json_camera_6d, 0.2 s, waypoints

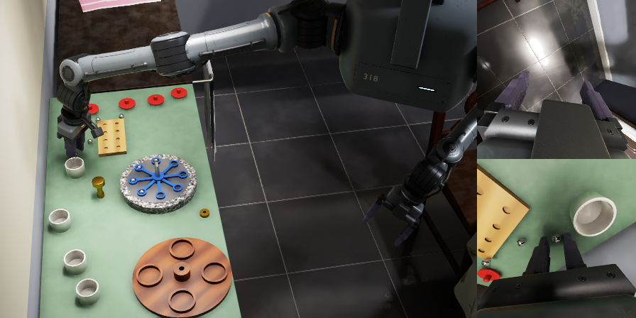R -467 -28 1953, -16 67 72, -44 61 -66, 27. L 394 193 1865, -45 73 51, -81 -57 10, 94. Base. Camera 2193, 0 -74 -68
{"right": {"position": [-0.467, -0.028, 1.953], "rotation": [0.886, 0.419, -0.198, -0.436, 0.608, -0.663], "gripper": 0.027}, "left": {"position": [0.394, 0.193, 1.865], "rotation": [-0.365, 0.374, -0.853, -0.815, -0.572, 0.098], "gripper": 0.094}, "base": [0.000, 0.000, 0.000]}

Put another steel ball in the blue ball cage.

{"right": {"position": [-0.468, -0.019, 1.961], "rotation": [0.887, 0.418, -0.197, -0.434, 0.609, -0.664], "gripper": 0.027}, "left": {"position": [0.394, 0.193, 1.865], "rotation": [-0.365, 0.374, -0.853, -0.814, -0.572, 0.097], "gripper": 0.094}, "base": [0.000, 0.000, 0.000]}
